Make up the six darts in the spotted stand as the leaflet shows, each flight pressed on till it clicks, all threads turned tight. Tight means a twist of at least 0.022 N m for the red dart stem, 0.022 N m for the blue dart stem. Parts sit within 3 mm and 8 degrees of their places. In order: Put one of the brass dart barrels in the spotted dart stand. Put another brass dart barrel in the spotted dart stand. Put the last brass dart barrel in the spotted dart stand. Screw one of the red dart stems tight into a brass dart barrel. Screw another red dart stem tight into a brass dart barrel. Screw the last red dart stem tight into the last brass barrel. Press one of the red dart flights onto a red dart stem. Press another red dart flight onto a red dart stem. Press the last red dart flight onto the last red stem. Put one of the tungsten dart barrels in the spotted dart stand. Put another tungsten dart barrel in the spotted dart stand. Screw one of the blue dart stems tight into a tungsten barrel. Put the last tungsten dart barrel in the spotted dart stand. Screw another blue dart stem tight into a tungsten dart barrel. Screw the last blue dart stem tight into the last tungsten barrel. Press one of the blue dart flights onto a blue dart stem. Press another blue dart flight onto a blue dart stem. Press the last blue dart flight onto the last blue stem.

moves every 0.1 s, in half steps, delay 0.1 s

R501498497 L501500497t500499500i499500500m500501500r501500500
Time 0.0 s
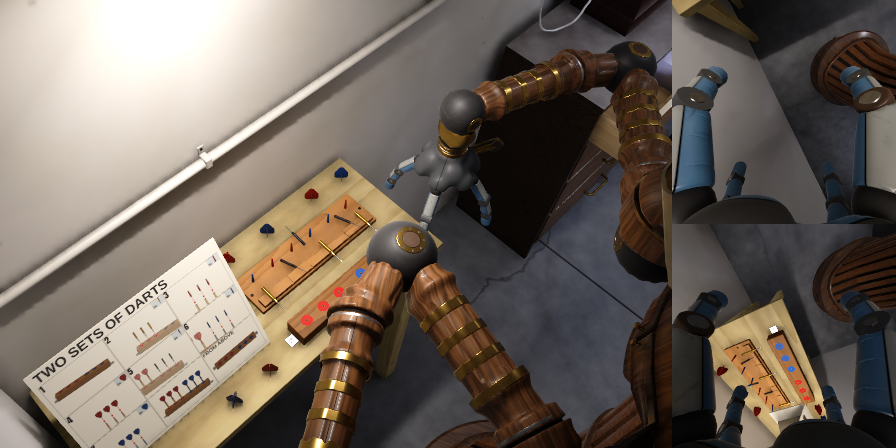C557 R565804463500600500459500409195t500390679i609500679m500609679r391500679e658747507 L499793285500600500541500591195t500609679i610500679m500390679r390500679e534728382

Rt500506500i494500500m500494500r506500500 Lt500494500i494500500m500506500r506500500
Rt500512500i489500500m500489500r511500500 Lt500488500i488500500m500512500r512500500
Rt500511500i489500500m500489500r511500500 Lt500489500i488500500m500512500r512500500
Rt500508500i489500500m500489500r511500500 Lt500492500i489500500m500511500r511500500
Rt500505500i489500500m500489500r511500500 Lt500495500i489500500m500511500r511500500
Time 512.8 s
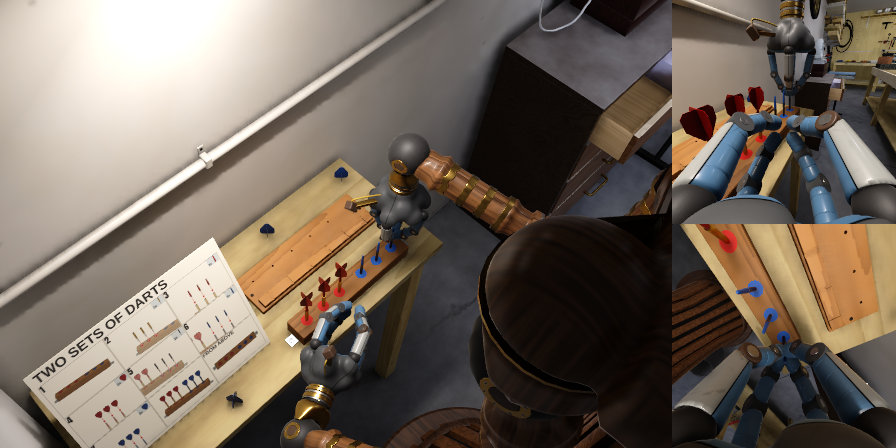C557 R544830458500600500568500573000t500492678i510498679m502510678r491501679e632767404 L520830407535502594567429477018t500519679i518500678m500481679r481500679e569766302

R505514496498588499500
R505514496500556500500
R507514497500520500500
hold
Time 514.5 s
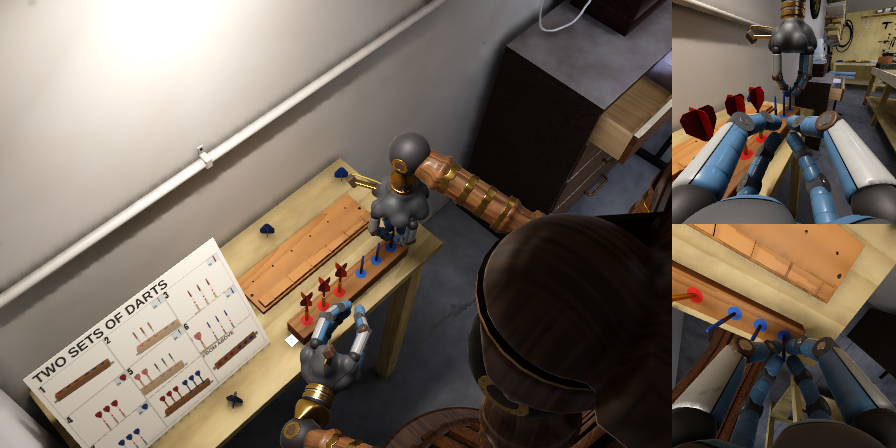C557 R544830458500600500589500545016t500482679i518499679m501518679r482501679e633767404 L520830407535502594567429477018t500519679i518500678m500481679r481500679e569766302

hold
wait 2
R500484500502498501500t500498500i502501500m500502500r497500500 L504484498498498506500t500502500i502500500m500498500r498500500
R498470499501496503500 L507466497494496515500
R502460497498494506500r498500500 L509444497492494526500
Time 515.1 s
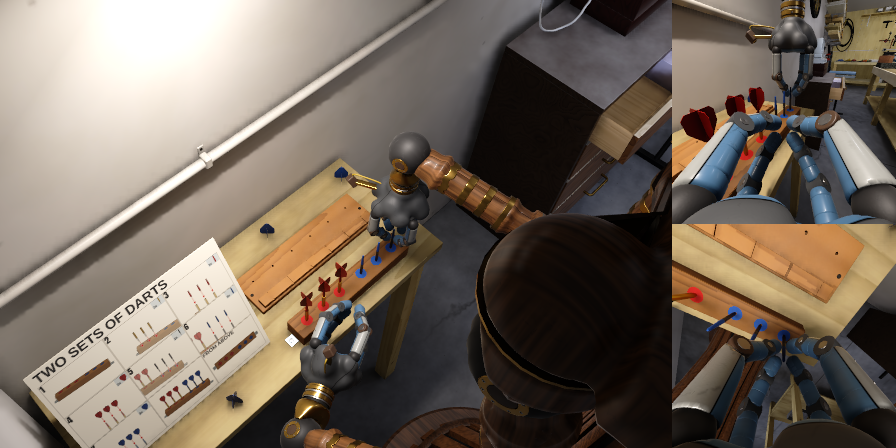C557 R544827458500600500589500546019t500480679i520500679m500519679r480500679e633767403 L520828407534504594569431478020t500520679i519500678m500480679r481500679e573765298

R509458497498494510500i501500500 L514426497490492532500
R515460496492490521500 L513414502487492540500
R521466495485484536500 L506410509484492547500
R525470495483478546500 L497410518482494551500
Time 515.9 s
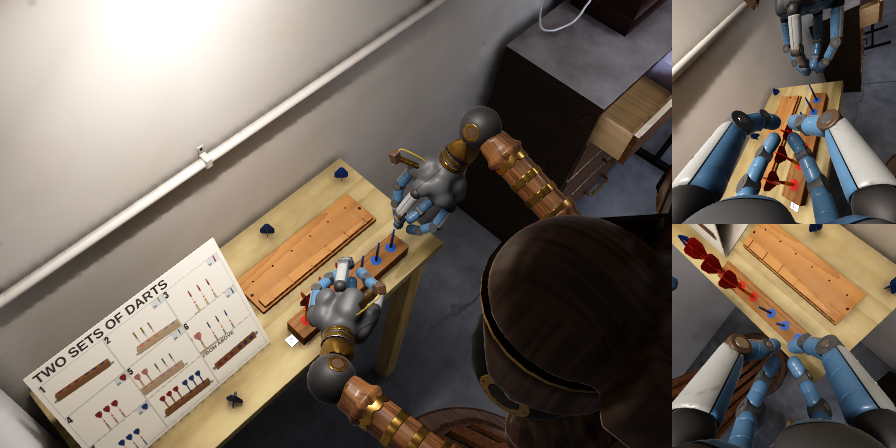C557 R550811455450584479559551562021t500479679i521500679m500520679r479500679e650767388 L514801419509545589599490494022t500521679i520500678m500479679r479500679e582761290

R531464490491478576500e518492456 L427502598466506552500
R532464488492480578500 L429512595465508551500
R532466488495484574500 L434536585461510549500
R530468489496490573500 L439560577457514548500
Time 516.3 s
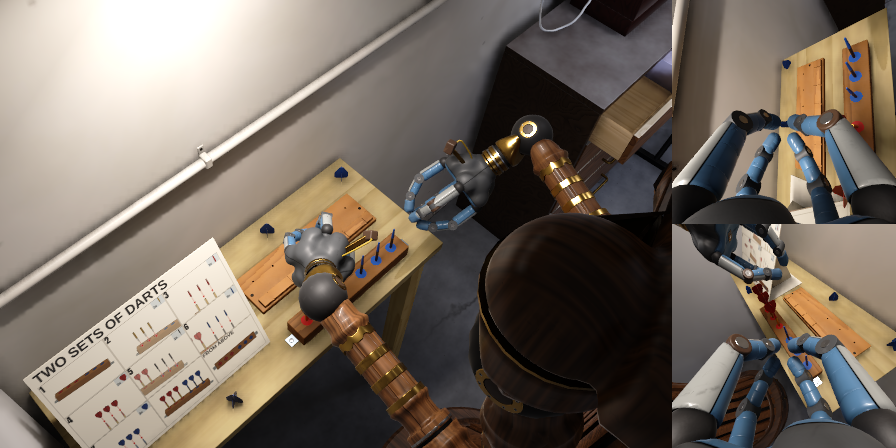C557 R555801452418545464512575565021t500479679i521500679m500520679r479500679e652765381 L498803441492565575595528486022t500521679i520500678m500479679r479500679e563767307

R526472491497494564500 L444578571456516545500
R520478492498496552500 L447588566457516541500
R515484493499498536500 L451590561455518537500
R509492494498498523500 L451586556454518534500
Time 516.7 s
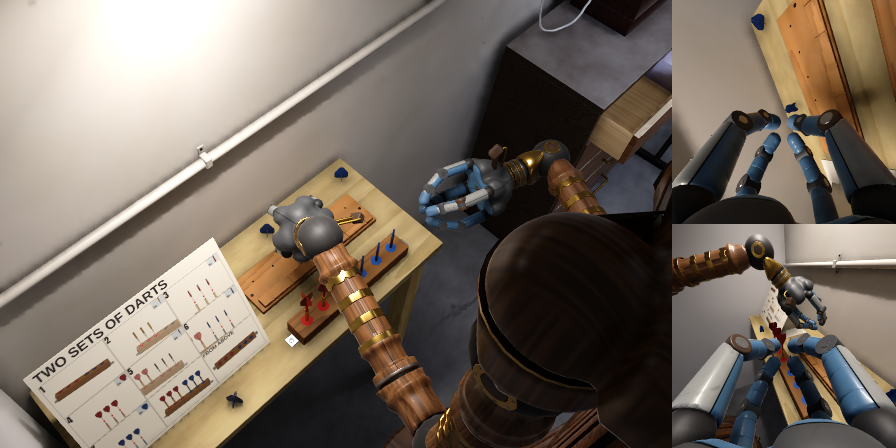C557 R560794451408507460477572565021t500479679i521500679m500520679r479500679e651765381 L485821456475580554579549463022t500521679i520500678m500479679r479500679e547766328

R503496495 L458574546460516526500
L468560536470512518500
L479544520482506509500
L490530508
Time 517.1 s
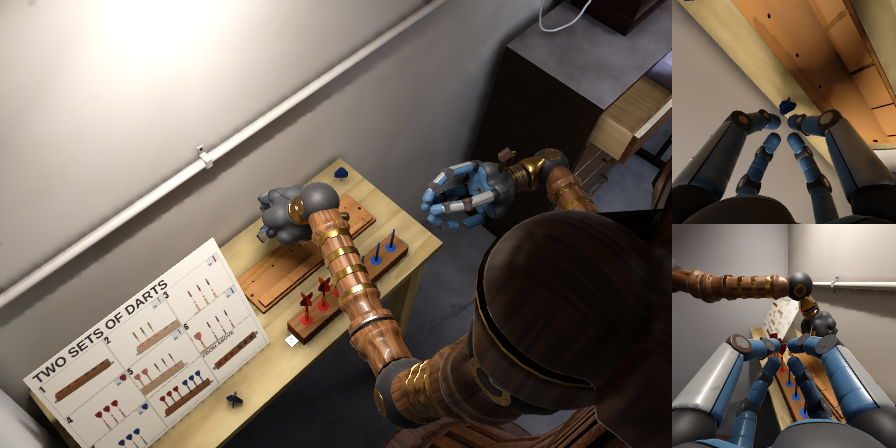C557 R560793450408500460472571564021t500479679i521500679m500520679r479500679e651765381 L476835467465586537564551442022t500521679i520500678m500479679r479500679e537762344

L497516498
hold
L501502496
hold
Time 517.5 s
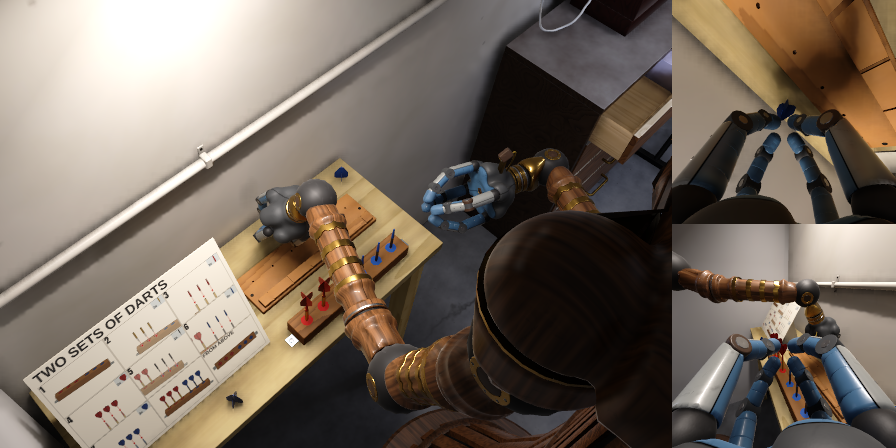C557 R561793450408500460472571564021t500479679i521500679m500520679r479500679e651765381 L475838467465587535564550441022t500521679i520500678m500479679r479500679e536761346

hold
hold
hold
R502498497
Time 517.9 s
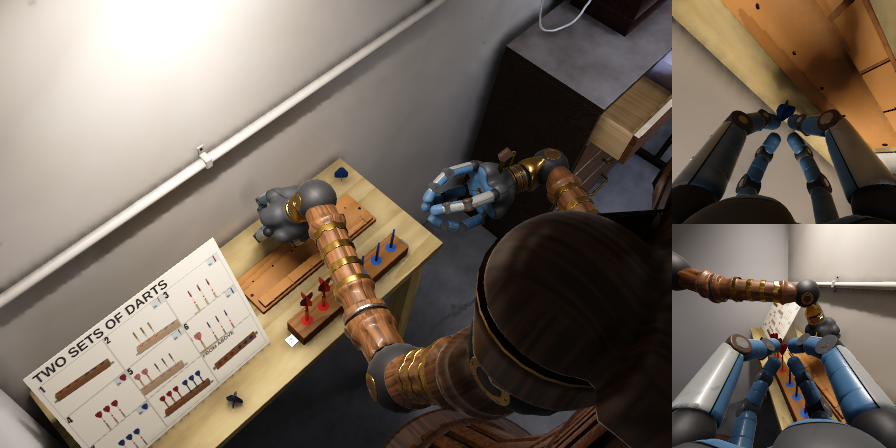C557 R561793450408500460472571564021t500479679i521500679m500520679r479500679e651765381 L475839467465587535564550441022t500521679i520500678m500479679r479500679e536761346

R502498494
R500498493 L499498494
hold
L499498497
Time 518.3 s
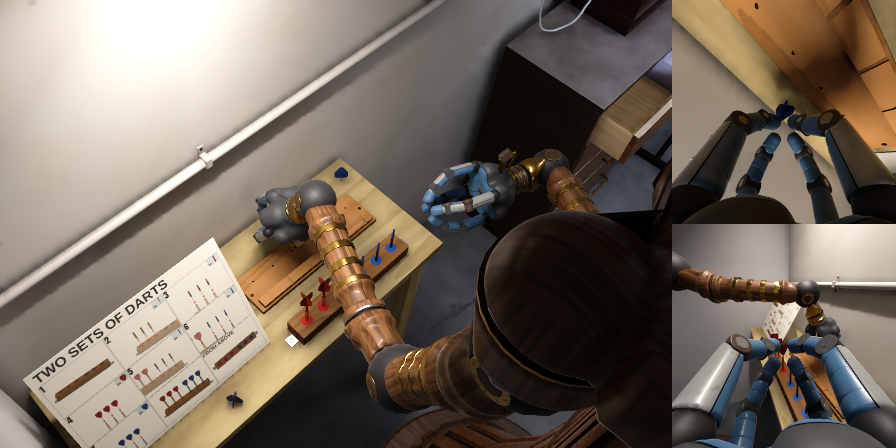C557 R561793450408500460472571564021t500479679i521500679m500520679r479500679e651765381 L475839467465587535564550441022t500521679i520500678m500479679r479500679e536761345

hold
hold
L497508508
L493518517502500501500
L489528519
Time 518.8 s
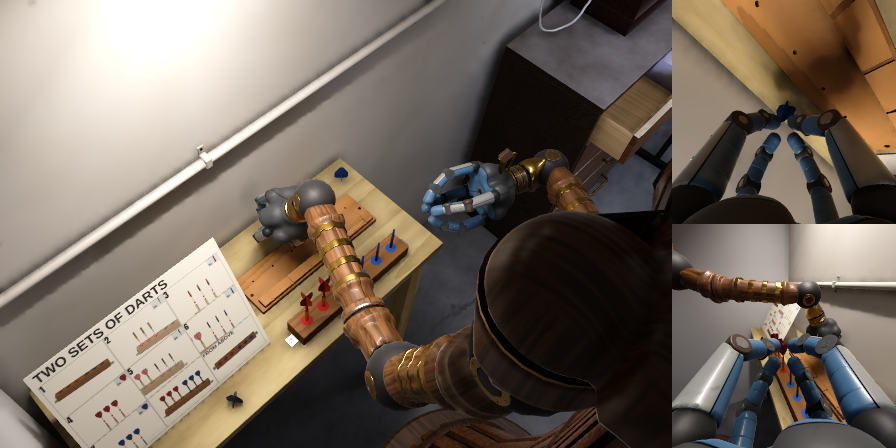C557 R561793450408500460472571564021t500479679i521500679m500520679r479500679e651765381 L474841469464587535563550441022t500521679i520500678m500479679r479500679e534760348

L488534514
L492530509
L495522504
L498510499
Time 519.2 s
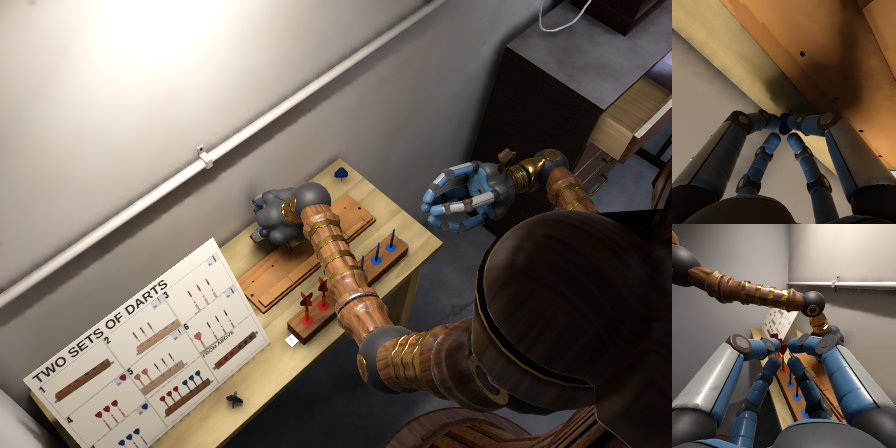C557 R561793450408500460472571564021t500479679i521500679m500520679r479500679e651765381 L472848472464586535563550441022t500521679i520500678m500479679r479500679e532758353

hold
hold
hold
Lt500498500i498500500m500502500r503500500
Lt500495500i496500500m500505500r505500500
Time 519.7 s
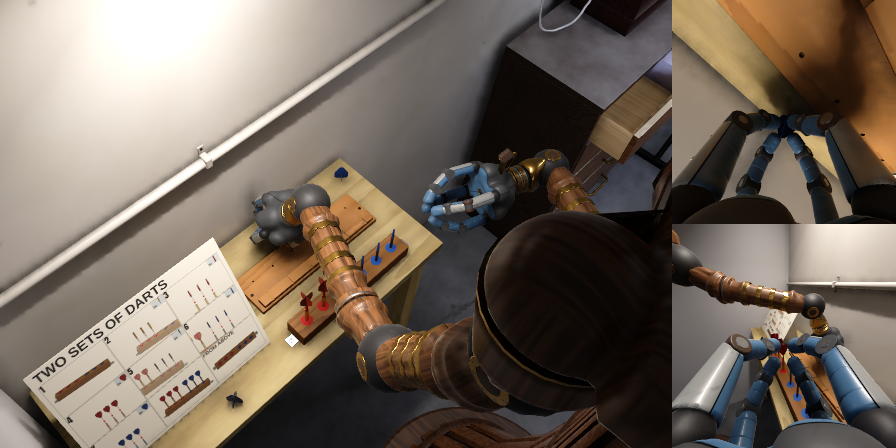C557 R561793450408500460472571564021t500479679i521500679m500520679r479500679e651765381 L472848472464586535563550441022t500521679i520500678m500479679r479500679e532758353

Lr505500500
Lt500495500i496500500m500505500r506500500
Lt500495500i496500500m500505500r506500500
Lt500495500i495500500m500505500r506500499
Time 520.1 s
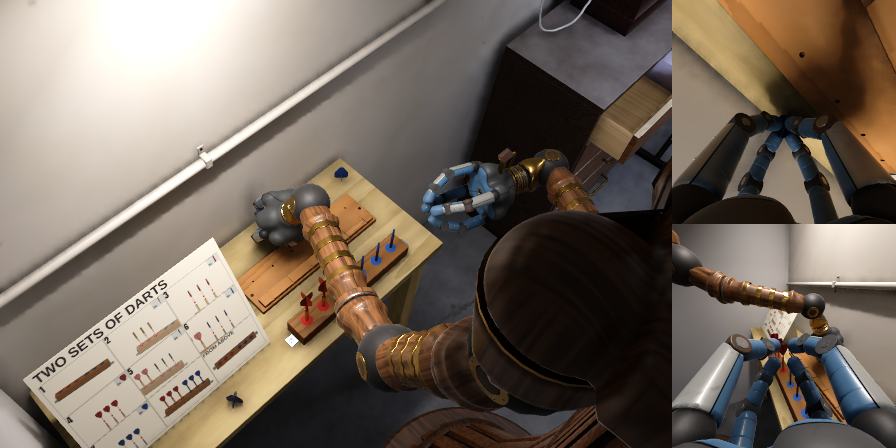C557 R561793450408500460472571564021t500479679i521500679m500520679r479500679e651765381 L472848472464586535563550441011t500515679i516500679m500484679r485500680e532758353

Lt500501500i495500500m500500499r502500499
Lt500497498i497500498m500506497r505500497
Lt500494496i493500495m500510494r510500494
Lr509500495
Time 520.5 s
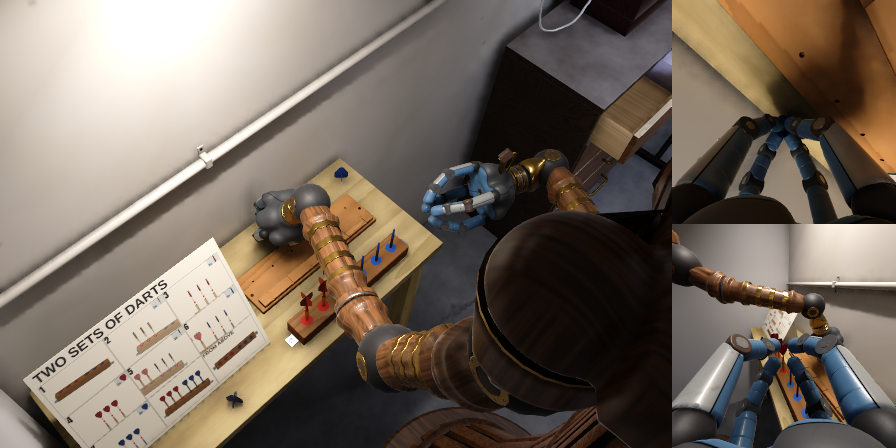C557 R561793450408500460472571564021t500479679i521500679m500520679r479500679e651765381 L472848472464586535563550441009t500514679i514500679m500485679r487500679e532758353

Lt500494497m499508496
hold
hold
R512500489502498501500 L503484495
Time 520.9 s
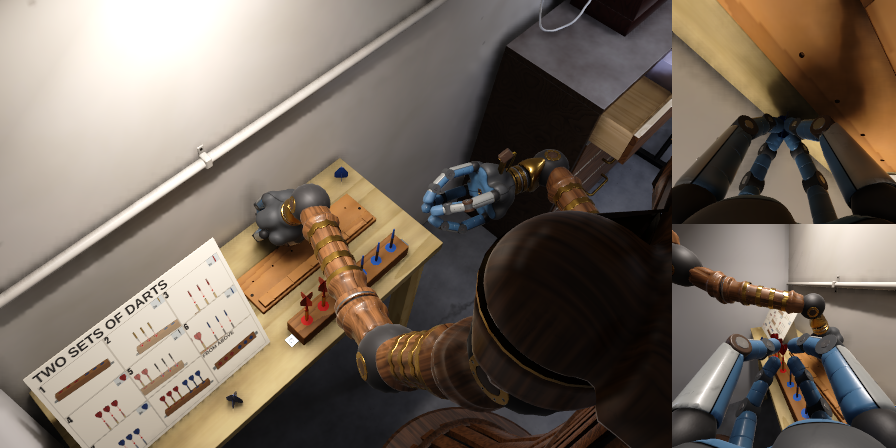C557 R561793450408500460472571564021t500479679i521500679m500520679r479500679e651765381 L472848472464586535563550441007t500513679i513500678m500486679r488500679e532758353

R528500481503496502500 L507466490502500497500
R553500469503494502500 L510442485511494488500
R576502458505492503500 L513420482519486476500
R578504447507488505500 L513408477528484463500
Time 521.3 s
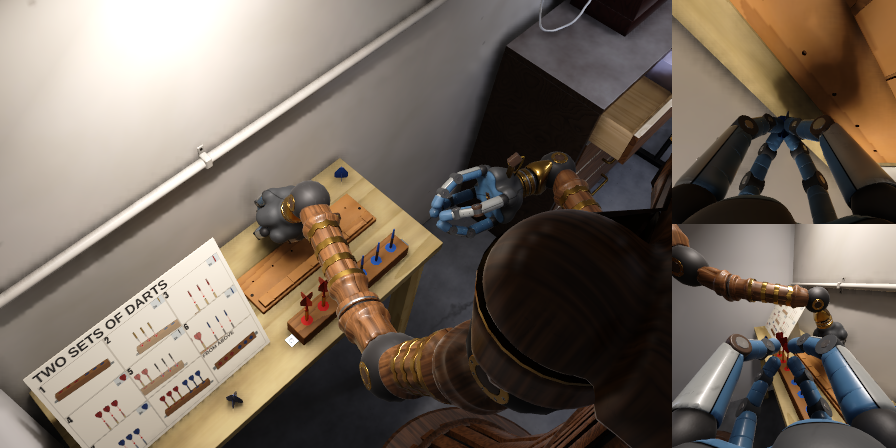C557 R569794445410500457469569565021t500479679i521500679m500520679r479500679e654764376 L474839470469587539569549446007t500513679i513500678m500486679r488500679e535761346

R574506442507486505500e535492481 L512404476535484456500
R527510451508484506500e531496497 L509398477539486451500
R451516466508482506500 L513388477540490445500
R395518486508484506500 L520390468541494441500
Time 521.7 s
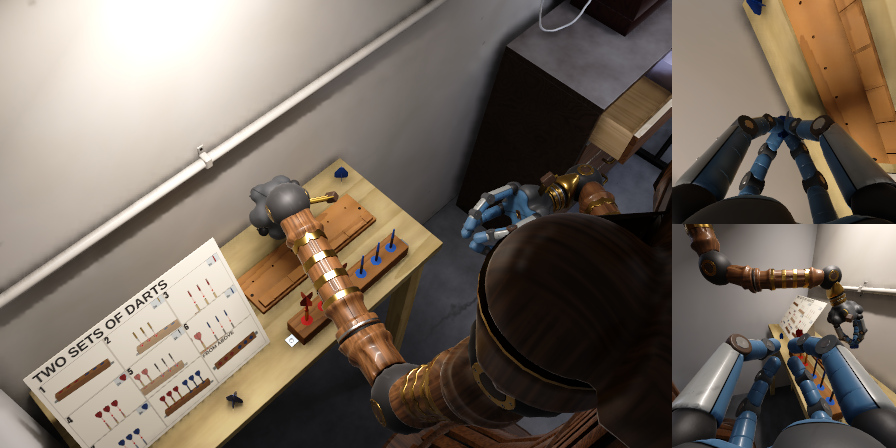C557 R576796433415499447458564565021t500479679i521500679m500520679r479500679e658763375 L478813465496579561590530468007t500513679i513500678m500486679r488500679e538764335

R378514503508486503500 L533404452540500435500i495501497r508501496
R381508517508486503500 L552430436538504431500
R383504528508488503500 L571464418533508431500
R388502532507490505500 L581490408530508433500
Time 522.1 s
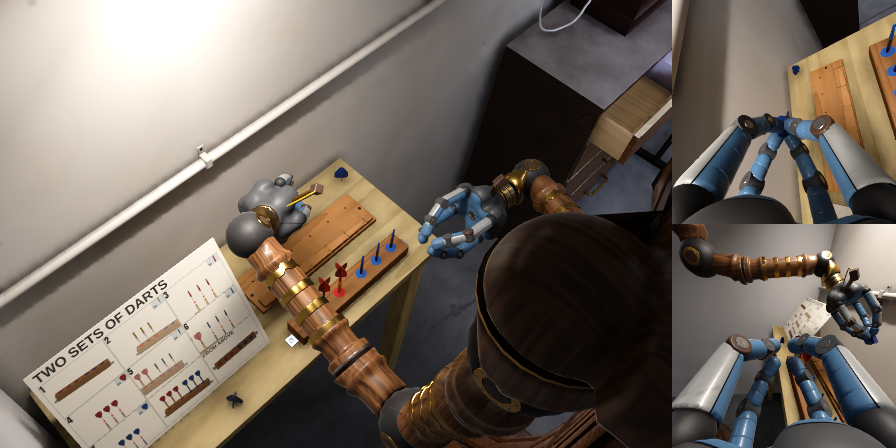C557 R553799436421499438450559563021t500479679i521500679m500520679r479500679e648767391 L488798455526558577596496471007t500513679i513500678m500487679r488500679e544767325

R392500532507490505500 L583502409528506434500
R403500530508492503500 L573510419525506439500
R419500526506494502500 L560516435519506448500
R440502519504496501500 L546516451515504461500
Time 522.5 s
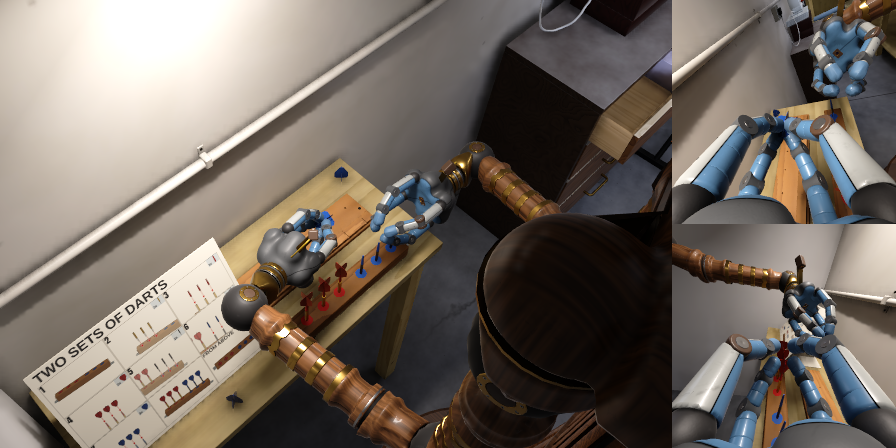C557 R531799442426499432443555561021t500479679i521500679m500520679r479500679e634767408 L505797437548526584584460464007t500513679i513500678m500487679r488500679e554768314

R462500513504498501500 L530514467510502475500
R482498505 L518508481506502485500
hold
Lt500494497i494501497m499506497
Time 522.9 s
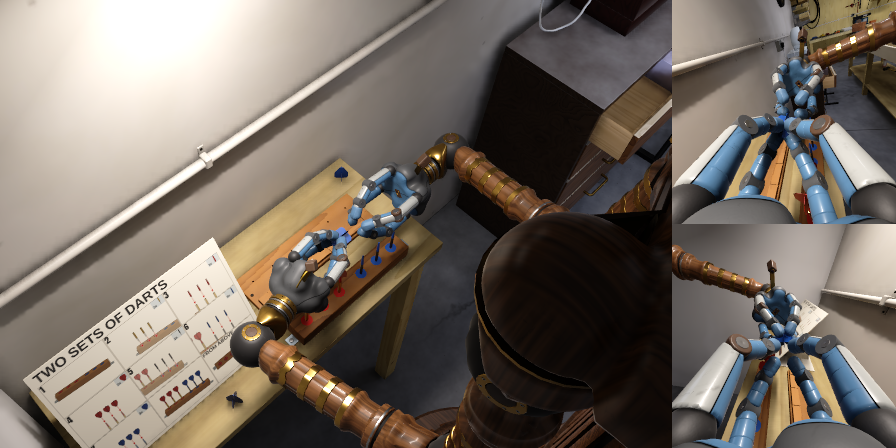C557 R523800445428499431441553561021t500479679i521500679m500520679r479500679e631766412 L510799431552513584576448461007t500513679i513500678m500487679r488500679e556768312

R501500498500500500500
hold
R501498498
hold
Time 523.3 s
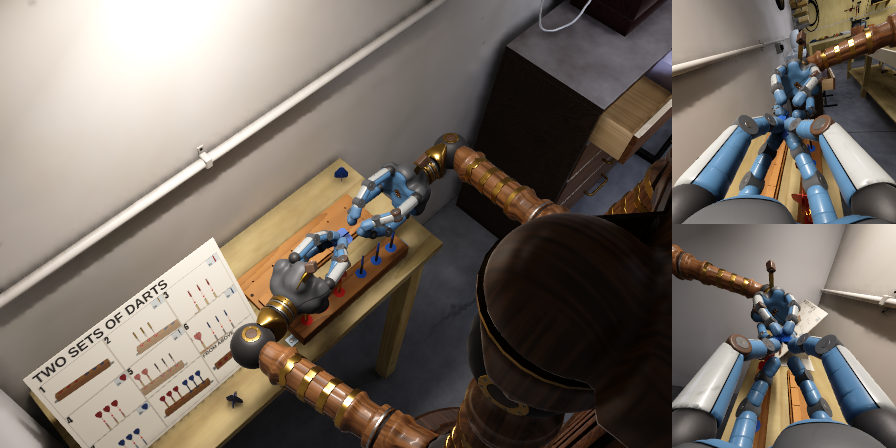C557 R523800445428500431441553561021t500479679i521500679m500520679r479500679e630766412 L510799431553513584576448460007t500513679i513500678m500487679r488500679e556768313

hold
hold
R502498501 L503500499
L503500499
hold
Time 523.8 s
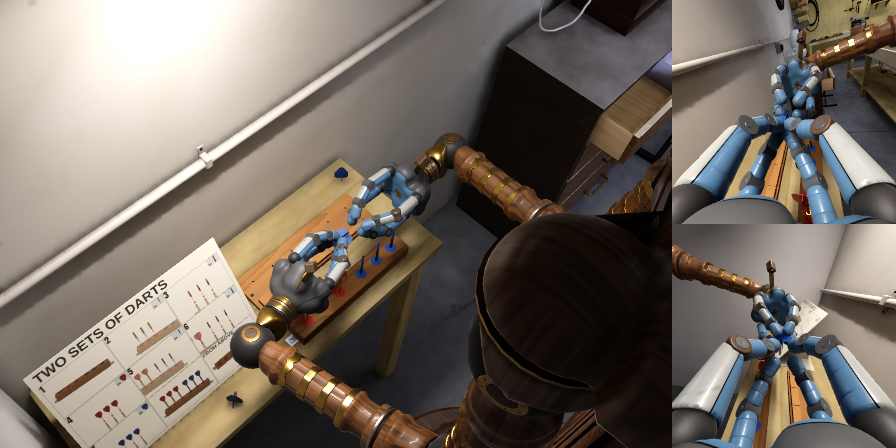C557 R523800445428500431441553561021t500479679i521500679m500520679r479500679e630766413 L511800431553513584576448460007t500513679i513500678m500487679r488500679e556768313

hold
R498504496497496505500
R493510493492492512500
R488514489489490519500
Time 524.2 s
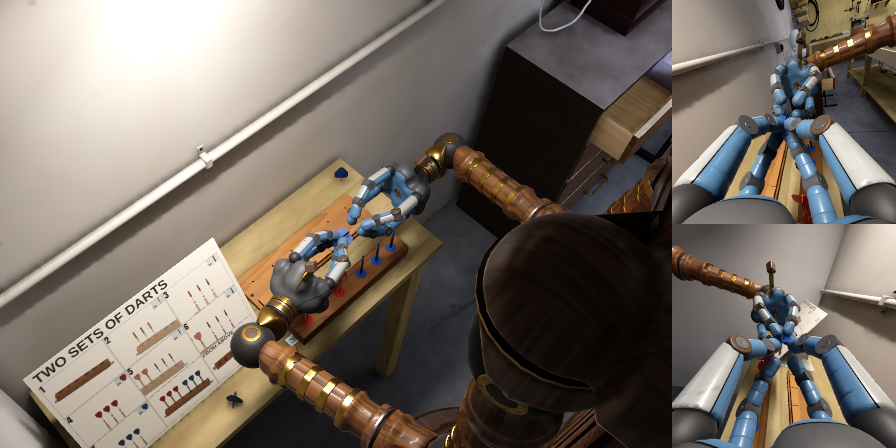C557 R523800445429496429439553559021t500479679i521500679m500520679r479500679e628766416 L511800431553513584576448460007t500513679i513500678m500487679r488500679e556768313

R485516487486488524500
R483510483489490519500
R480500476494494508500
R484494474
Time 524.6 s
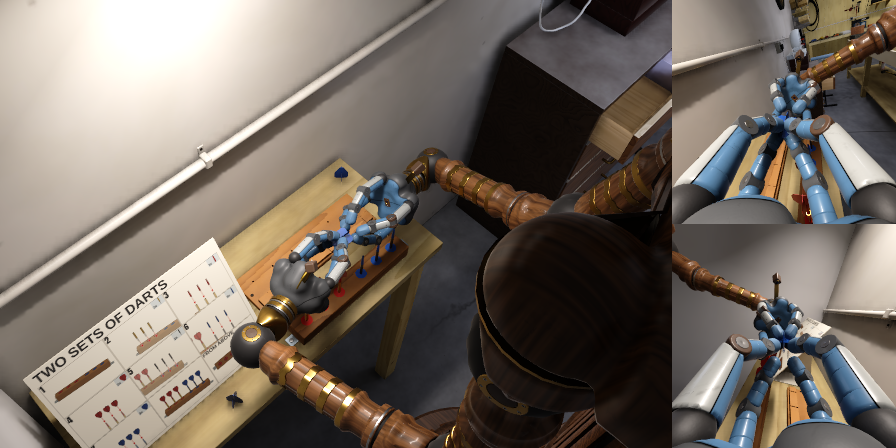C557 R519803442436480426427547549021t500479679i521500679m500520679r479500679e619763424 L510800431553513584576448460007t500513679i513500678m500487679r488500679e556768313

R488492479
R493496485
hold
Lt500493496i495502497m498505497
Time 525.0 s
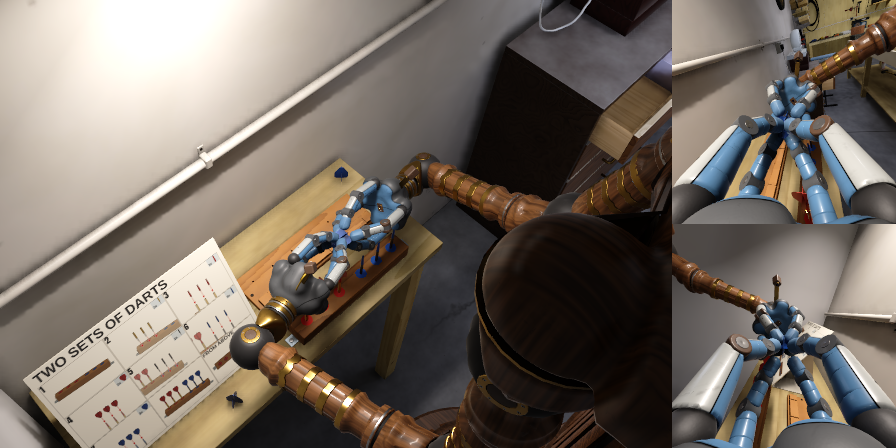C557 R517801439437479425427548549022t500479679i521500679m500520679r479500679e619763423 L510800431552513584576448460006t500513679i513500678m500487679r488500679e556768312

hold
Rm500499500r501500500
Rm500495500r505500500
hold
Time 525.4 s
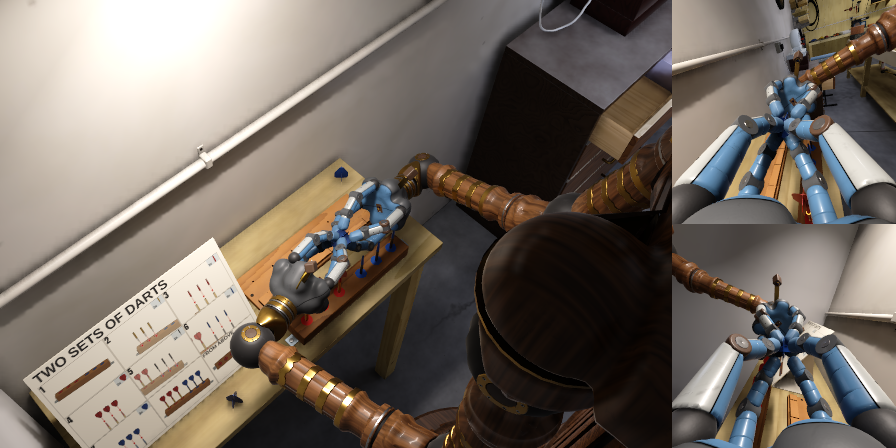C557 R516802439437480425427548549021t500479679i521500679m500519679r480500679e619763423 L510800431553513584576448460006t500512678i513500678m500486678r488500679e556768312

Rm500495500r505500500
Rm500495500r505500500
Rm500495500r505500500
Rm500494500r501500500
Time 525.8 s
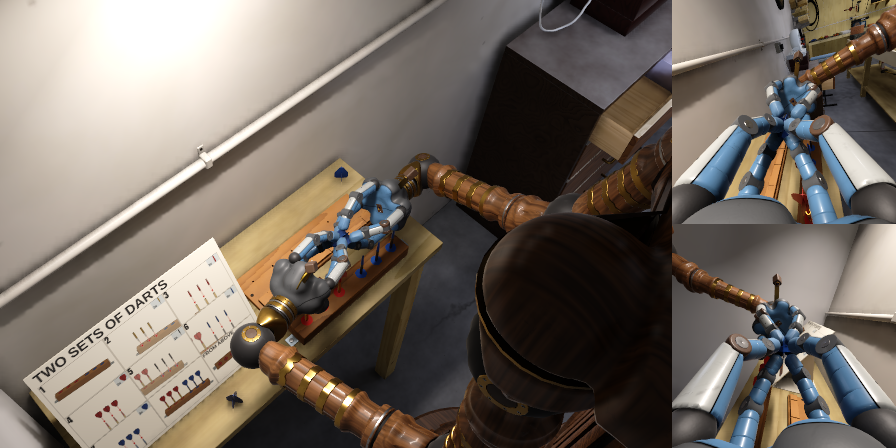C557 R517802439437480425427548549015t500479679i521500679m500514679r485500680e619763423 L510800431553513584576448460006t500512678i513500678m501486678r488499679e556768313

Rm500494500r500500499
Rr503500499
Rt500505498i494500497m499495496r509501496
Rt500509495i488500494m499490492r514501492
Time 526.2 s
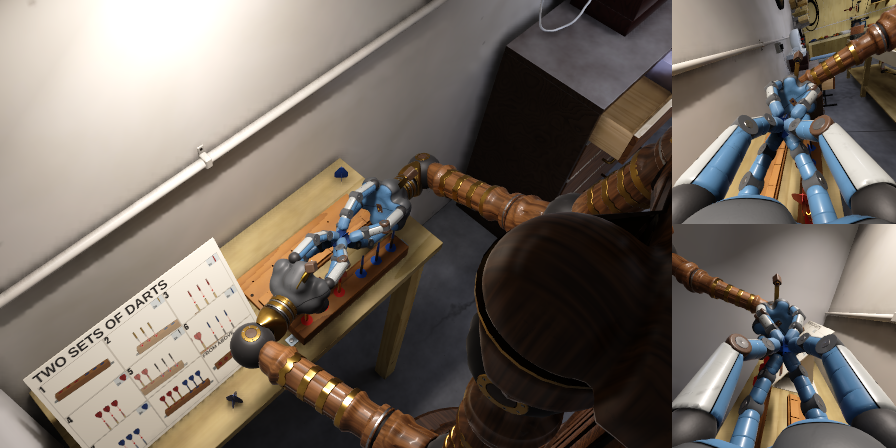C557 R517802439437480425427548549011t500479679i521500679m501510680r486499680e619763423 L510800431553513584576448460006t500512678i513500678m501486678r488499679e556768312

Rt500511494i485500492m499486490r517501490
Lm497505498r507503496
Ri489501494r514501492
Rm498487492
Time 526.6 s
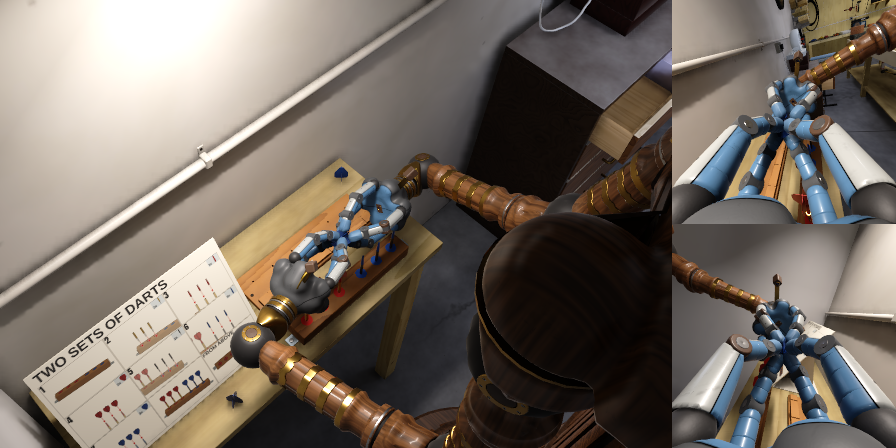C557 R516802439437480425427548549007t500482678i517499677m501509678r489499678e619763423 L510800431553513584576448460006t500512678i513500678m501486679r488500679e556768313

Ri490502495
hold
Lt500495497i495501497m497504498r506502497
L501498496t500498499i498500499m499502499r503501499
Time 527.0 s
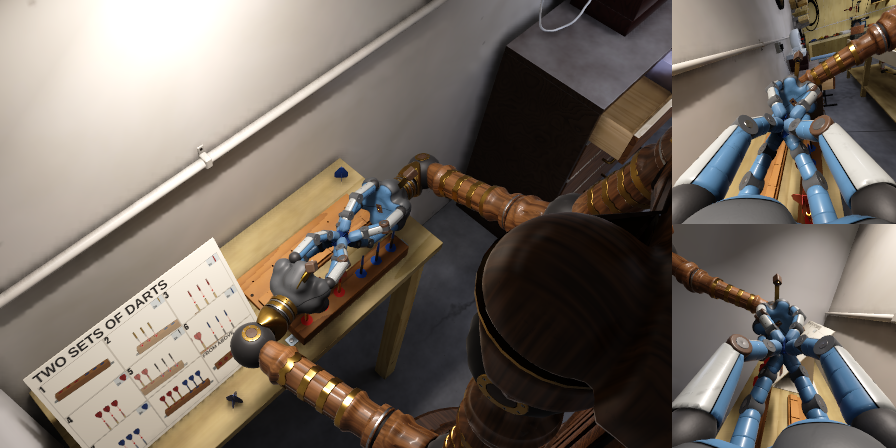C557 R516802439437480425427548549007t500482677i517499677m501509678r489498678e619763423 L510800431553513584576449460006t500512678i513500678m500487679r488500679e556768313

L499498494t500501500i501500500m500499500r499500500
Ri491502495m497486491r513503492 Lt500501500i501500500
Lt500502500i502500500m500498500r498500500
Rt500506497i493502496m497488492r512503493 Lt500502500i502500500m500498500r498500500
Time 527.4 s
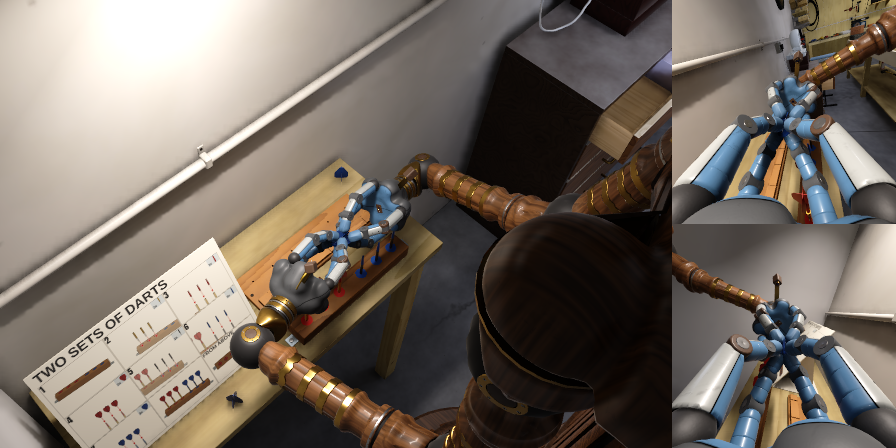C557 R516802438437480425427548549006t500483677i517499677m501509678r489498678e619763423 L510800431553513584576448460009t500514679i515500678m501485679r486499679e556768312

Rt500504498i496502498m497490494r509503495 Lt500505500i505500500m500495500r495500500
Lt500506500i506500500m499494500r493500499
Rr510503495 Lt500505500
Rm497489494 Lt500503500r496501500
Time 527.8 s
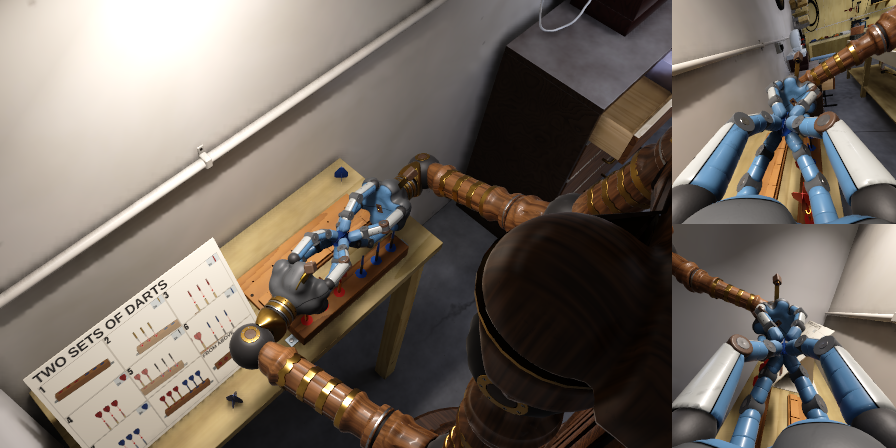C557 R516802439437480425427548549007t500483677i517499677m501509678r489499678e619763423 L510800431553513584576448460020t500520679i520500678m500480679r481499678e556768312

Li501500501
L501498498
R504498498501500491500 L496498492
R505498496502498480500 L489498485
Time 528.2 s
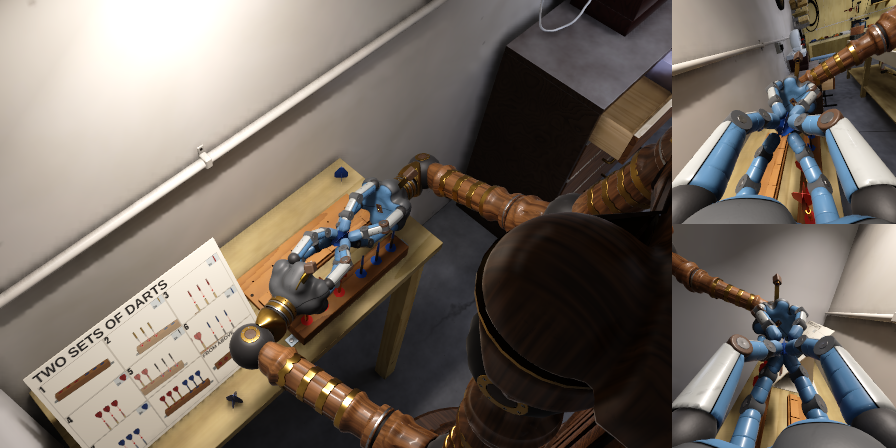C557 R516802439437480425427548549007t500483677i517499677m501509678r489499678e620763422 L510800430553513584576448460024t500522679i522500679m500478679r479500679e556768313

R509500497503498461500 L500494483499498497500
R510500500504502442500i494502497m496487492r512504493 L520486485499496494500
R514502500505506430500t500505497i493502496m496485491r513504492 L543488474498492492500
R516502499505512423500t500506497i492502496m496484490r515504491 L561494455500490490500
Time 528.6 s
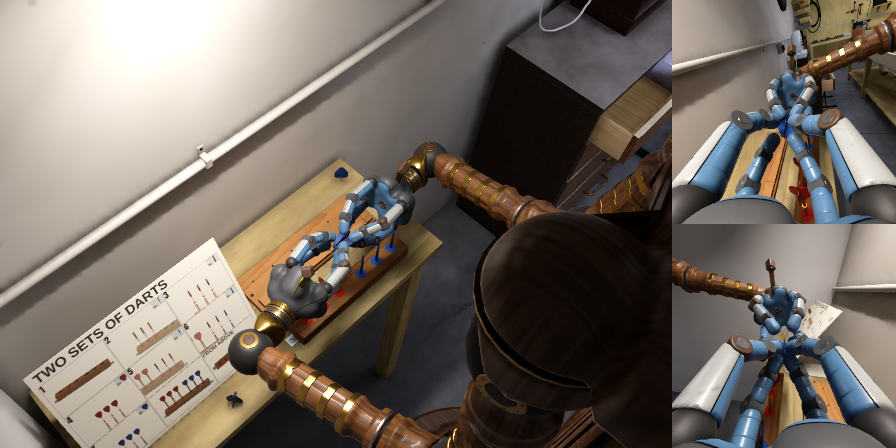C557 R518803438434505425449570550007t500483677i517500677m501509678r489499678e628766413 L511798427551512585575446462024t500522679i522500679m500478679r479500679e562767308

R514502497504518420500 L564508442502488487500
R513502499507526420500 L540544445500488486500
R510504500509532421500 L515578454500488486500
R508504498509538424500 L498590464501490484500
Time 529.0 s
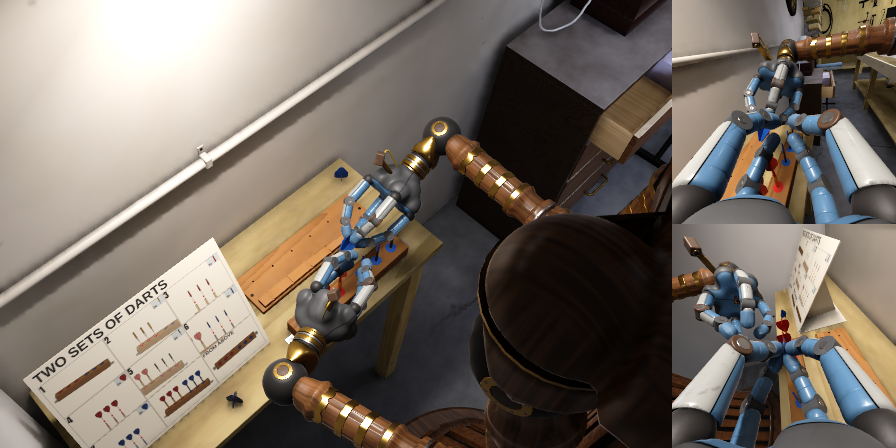C557 R521805439439548437506582557005t500484677i516500677m501509678r489499678e634767406 L521804416544508589573438470024t500522679i522500679m500478679r479500679e574765300

R508506496511544428500t500504498 L493590471500490486500
R511506495515550430500r514505492 L493582475500492490500
R512506494520556433500i492503496 L496568478498494492500
R512506494524560437500 L498552482497496493500
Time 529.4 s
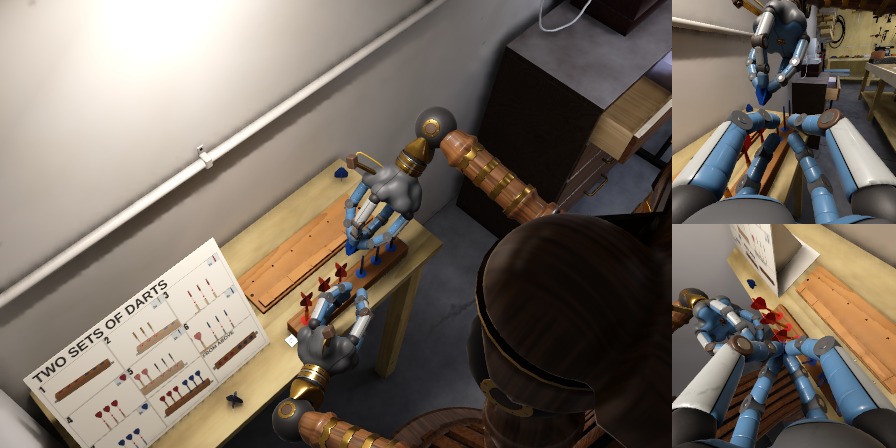C557 R524808440457582461565558549005t500485677i516500677m501509678r489499678e635767403 L519823410538503592568432474024t500522679i521500679m500478679r479500679e570766303

R512508494528564442500 L501534488498496496500
R509508494531564448500r515505491 L502520494
R506508495529554462500 L502508497
R506510495523538474500i493503496m496484490 L501502498500500500500
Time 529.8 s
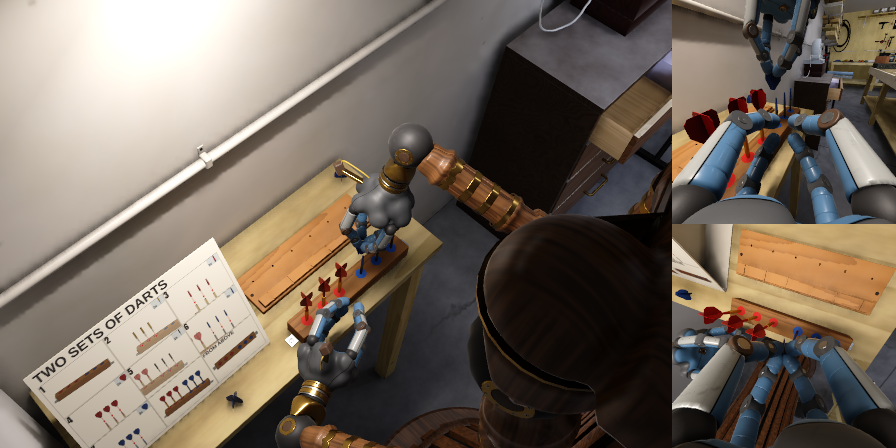C557 R526810440484599494597517516005t500484677i516500677m500509678r489499678e630767404 L519830408536502593567429476024t500522679i521500679m500478679r479500679e568766304

R505516496512520486500
R504518498t500503498
Rt500502499i495503497m496486491r513505492
Rt499500500i498503499m496489493r510505494
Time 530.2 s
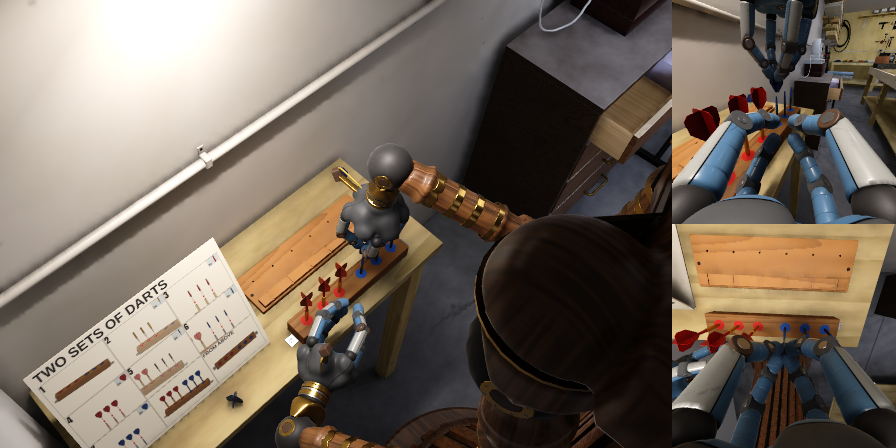C557 R527814440492600504600507504006t500484677i516500677m500509678r489499678e629767404 L519830408536502593566429476024t500522679i521500679m500478679r479500679e568766304

hold
Rm496486492r513505493
R503500499m496485491
hold
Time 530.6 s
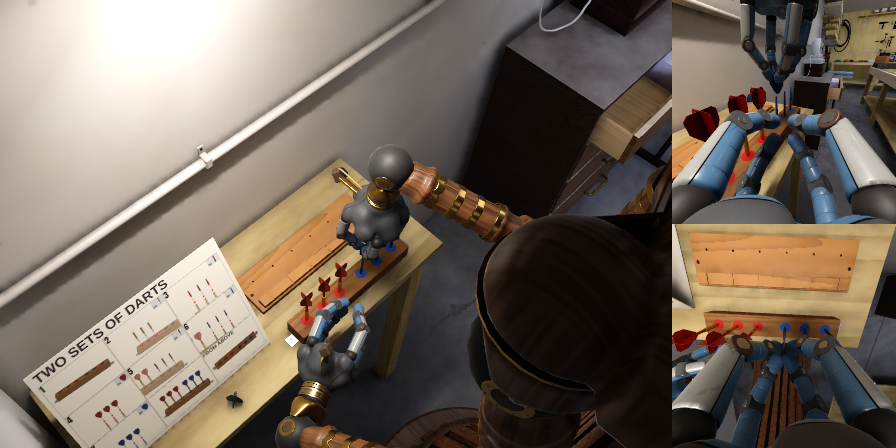C557 R527814440492600503600508504006t500483677i517500677m500509678r489499679e629767404 L519830408536502593566429476024t500522679i521500679m500478679r479500679e568766304

Rm496487492
Rr512505493
R503500499501504503500
R501500498501508506500m496486492
R501500498503510507500
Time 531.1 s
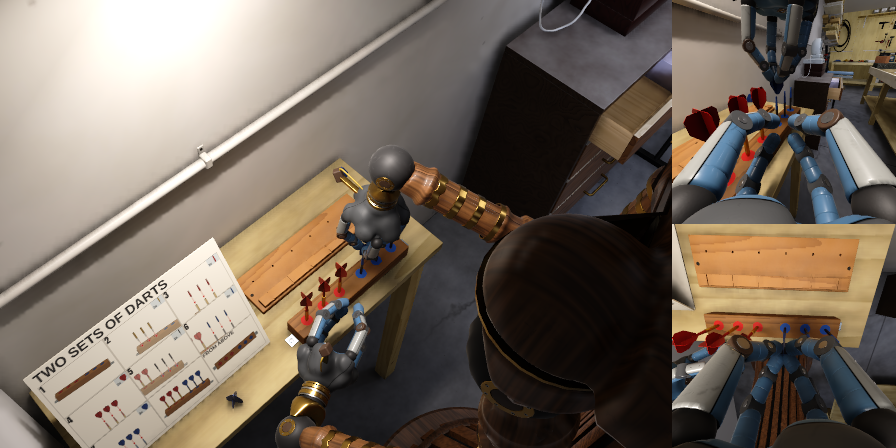C557 R527814440491599504600509501007t500483677i517500677m500509678r489499679e630767403 L519830408536502593566429476024t500522679i521500679m500478679r479500679e568766304

R503500499503508507500
R504500498501506506500
R503500499
hold
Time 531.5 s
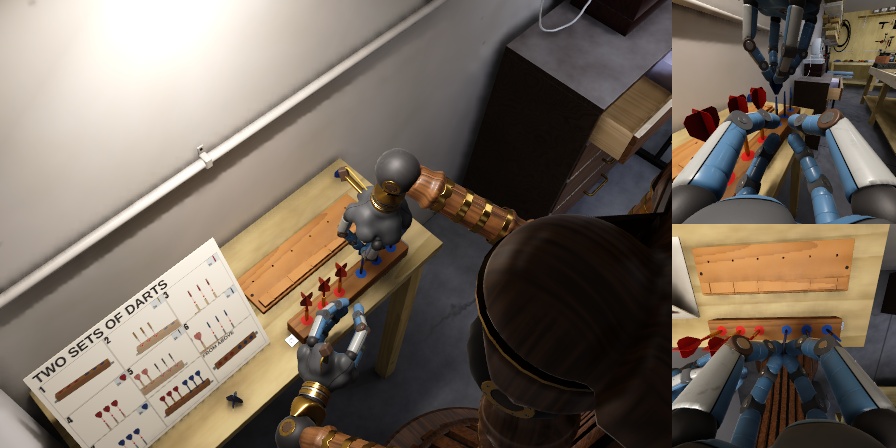C557 R527814440487599506599513496006t500483677i517500677m500509678r489499679e632767402 L519830408536502593566429476024t500522679i521500679m500478679r479500679e568766304

hold
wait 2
R501502498
R502506497499500502500
R502506497t499501500
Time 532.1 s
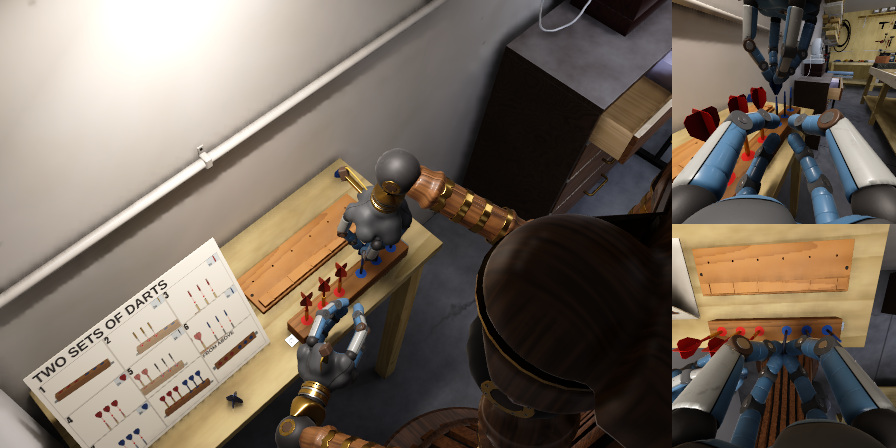C557 R527815440487599505599513496006t500483677i517500677m500509678r489499679e632767401 L519830408536502593566429476024t500522679i521500679m500478679r479500679e568766304

R503506499t499501500
R503504499t499501500
R503504499
Rt499501499r513505492
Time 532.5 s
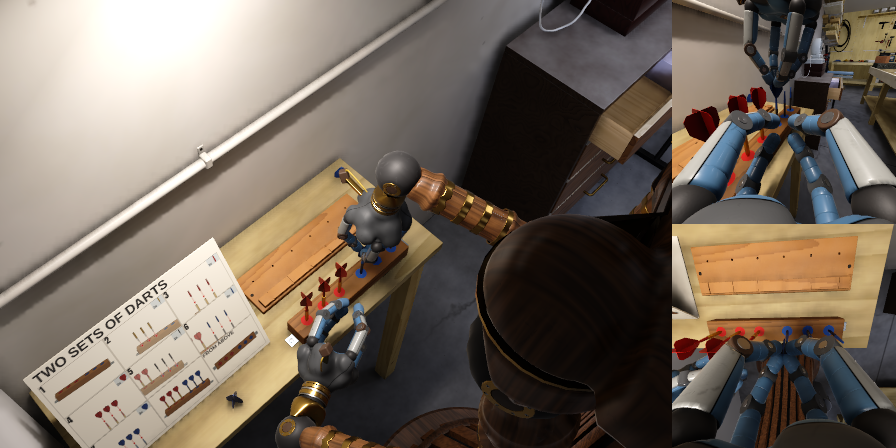C557 R527816440487599505599513496007t500483678i517500677m500509678r489499679e633767401 L519830408536502593566429476024t500522679i521500679m500478679r479500679e568766304

Rt499501499i498503499
Rm497487492
Rt499501500r512505493
R501500498t499501500
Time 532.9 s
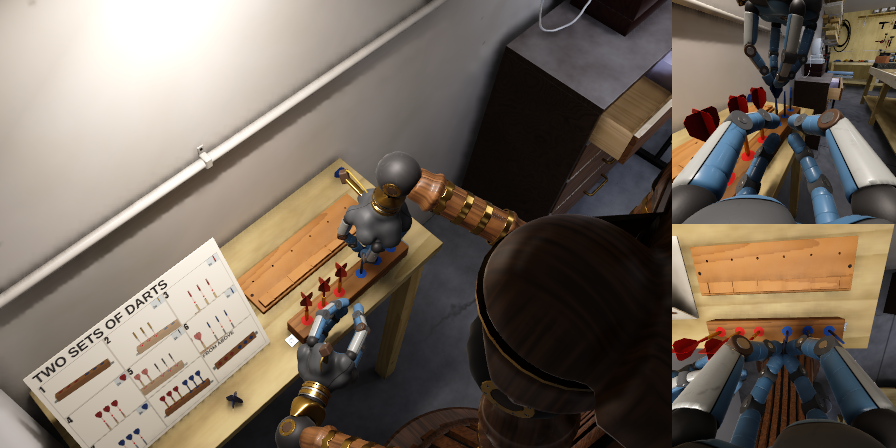C557 R527817440487599505599514496007t500483677i517500677m501509678r489499678e633767401 L519830408536502593566429476024t500522679i521500679m500478679r479500679e568766304

R501504498t499501500
R503508499t499501499m496486491
R503510499t499501499
R503510499m496487492
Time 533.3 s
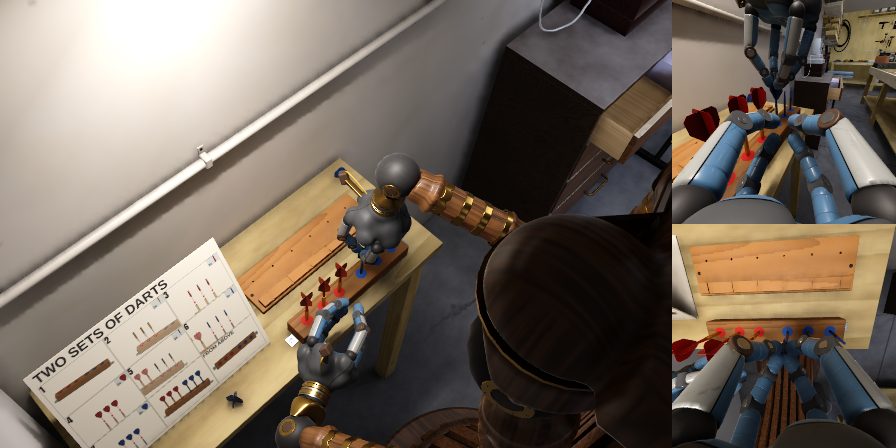C557 R527818440487599505599513496007t500483678i517500677m501509678r489499678e633767401 L519830408536502593566429476024t500522679i521500679m500478679r479500679e568766304

R503508499t499501500
R503506499t499501500
Rt499501500
Rt499501499
